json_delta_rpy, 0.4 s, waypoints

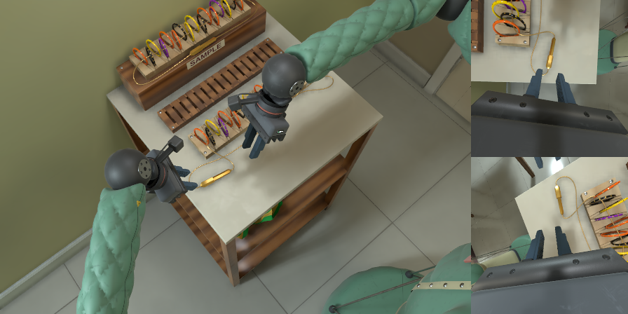R 647 123 122, -5 46 -88, 96 -22 -17, 23. L 701 275 84, -11 -49 -86, -98 22 0, 28. Camera 337 422 1017, 32 -26 -91, -67 -74 -2

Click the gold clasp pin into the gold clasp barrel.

{"right": {"position": {"x": -2.9, "y": -1.6, "z": 3.5}, "rotation": {"roll": 0.0, "pitch": 0.2, "yaw": 0.1}}, "left": {"position": {"x": 4.9, "y": 19.1, "z": 22.4}, "rotation": {"roll": 0.1, "pitch": 0.1, "yaw": -0.1}}}
